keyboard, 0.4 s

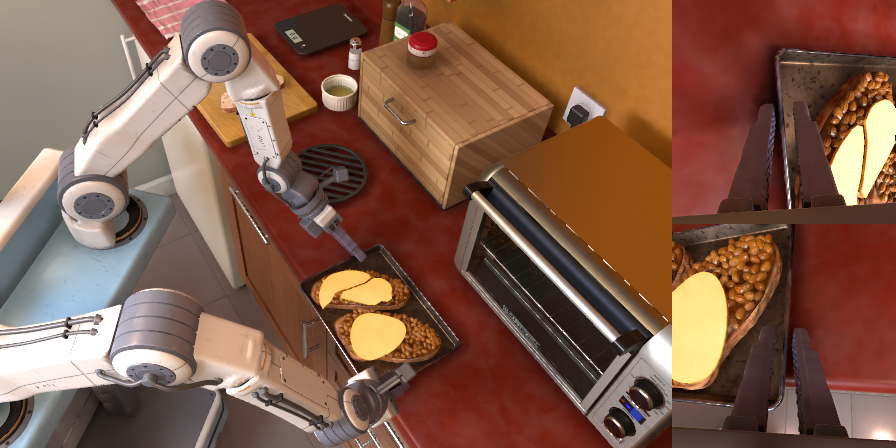R 119 1013 474, 43 71 55, 48 34 -81, 15. L 52 1012 746, 60 78 -18, 44 -50 -74, 15. Camera 1034, 1 78 63, 100 -1 0

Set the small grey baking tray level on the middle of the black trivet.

R> x15 L> x15
